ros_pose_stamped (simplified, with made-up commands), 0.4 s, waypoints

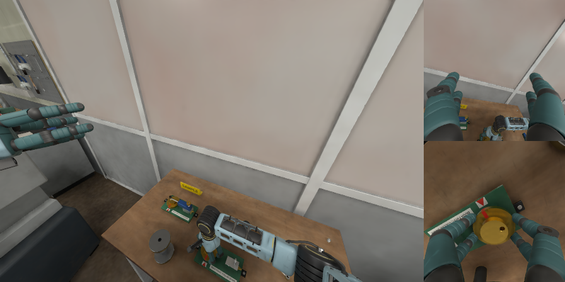R 430 -11 38, 1 0 -100, 85 52 1, 56, tips 20 -36 130, 19 36 131, -19 36 131, -19 -36 131. L 429 259 620, 74 -67 -7, -59 -70 41, 112, tips 19 66 131, 19 -66 131, -19 -66 131, -19 66 131. Base. Camera 145 -4 736, 86 -5 -50, -6 -100 0
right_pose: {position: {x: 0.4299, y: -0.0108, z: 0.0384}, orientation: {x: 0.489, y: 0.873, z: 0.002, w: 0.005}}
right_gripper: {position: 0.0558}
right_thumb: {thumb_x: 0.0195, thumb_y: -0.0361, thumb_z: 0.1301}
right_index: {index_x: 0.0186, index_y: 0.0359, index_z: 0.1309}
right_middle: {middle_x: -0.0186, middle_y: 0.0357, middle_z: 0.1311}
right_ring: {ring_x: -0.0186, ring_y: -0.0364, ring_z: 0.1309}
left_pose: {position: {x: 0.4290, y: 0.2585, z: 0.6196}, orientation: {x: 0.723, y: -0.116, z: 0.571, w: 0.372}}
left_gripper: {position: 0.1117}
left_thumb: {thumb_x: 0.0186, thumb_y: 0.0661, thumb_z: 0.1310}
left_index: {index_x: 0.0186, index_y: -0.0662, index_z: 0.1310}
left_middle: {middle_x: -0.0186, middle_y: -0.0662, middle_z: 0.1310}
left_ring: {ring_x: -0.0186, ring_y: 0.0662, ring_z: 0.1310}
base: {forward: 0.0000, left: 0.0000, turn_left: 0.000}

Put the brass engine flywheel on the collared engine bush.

right_pose: {position: {x: 0.4297, y: -0.0097, z: 0.0311}, orientation: {x: 0.489, y: 0.873, z: 0.002, w: 0.005}}
right_gripper: {position: 0.0411}
right_thumb: {thumb_x: 0.0185, thumb_y: -0.0021, thumb_z: 0.1201}
right_index: {index_x: 0.0216, index_y: -0.0151, index_z: 0.1059}
right_middle: {middle_x: -0.0156, middle_y: -0.0153, middle_z: 0.1071}
right_ring: {ring_x: -0.0156, ring_y: 0.0146, ring_z: 0.1079}
left_pose: {position: {x: 0.4286, y: 0.2587, z: 0.6198}, orientation: {x: 0.723, y: -0.116, z: 0.571, w: 0.371}}
